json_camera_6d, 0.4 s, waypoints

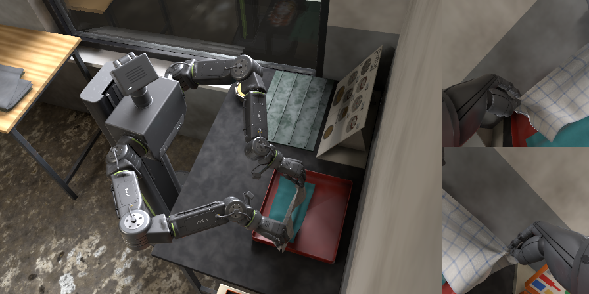R 197 289 1296, 42 61 67, 83 4 -56, 0, tips 11 39 102, 19 44 106, 1 45 105, -10 39 103, -24 40 92. L 270 127 1395, 43 60 67, -83 -4 56, 0, tips 14 -43 101, 21 -50 105, 3 -40 106, -11 -38 102, -23 -40 92. Base. Camera 1422, -14 -56 -81
{"right": {"position": [0.197, 0.289, 1.296], "rotation": [0.367, -0.794, 0.485, 0.830, 0.043, -0.557], "gripper": 0.000, "thumb": [0.011, 0.039, 0.102], "index": [0.019, 0.044, 0.106], "middle": [0.001, 0.045, 0.105], "ring": [-0.010, 0.039, 0.103], "little": [-0.024, 0.040, 0.092]}, "left": {"position": [0.270, 0.127, 1.395], "rotation": [-0.369, 0.795, -0.481, -0.826, -0.044, 0.561], "gripper": 0.000, "thumb": [0.014, -0.043, 0.101], "index": [0.021, -0.050, 0.105], "middle": [0.003, -0.040, 0.106], "ring": [-0.011, -0.038, 0.102], "little": [-0.023, -0.040, 0.092]}, "base": [0.000, 0.000, 0.000]}

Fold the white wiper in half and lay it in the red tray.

{"right": {"position": [0.195, 0.289, 1.295], "rotation": [0.367, -0.794, 0.485, 0.829, 0.042, -0.558], "gripper": 0.000, "thumb": [0.019, 0.071, 0.079], "index": [0.015, 0.020, 0.092], "middle": [0.004, 0.033, 0.099], "ring": [-0.010, 0.039, 0.103], "little": [-0.023, 0.040, 0.092]}, "left": {"position": [0.268, 0.126, 1.395], "rotation": [-0.369, 0.795, -0.482, -0.826, -0.042, 0.562], "gripper": 0.000, "thumb": [0.019, -0.071, 0.080], "index": [0.016, -0.029, 0.095], "middle": [0.005, -0.026, 0.097], "ring": [-0.011, -0.038, 0.102], "little": [-0.023, -0.040, 0.092]}, "base": [0.000, 0.000, 0.000]}
